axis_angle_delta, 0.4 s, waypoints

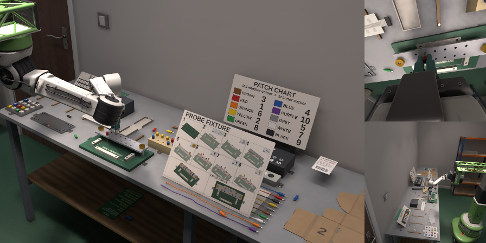R 717 -103 99, 0 0 -100, 0 -100 0, 11. Base. Camera -480 -1333 1079, 71 50 -49, 59 -81 3

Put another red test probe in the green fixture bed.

position: 0.0 0.0 -3.0; rotation: -0.91 -0.42 -0.07 0.1; gripper: 0.0
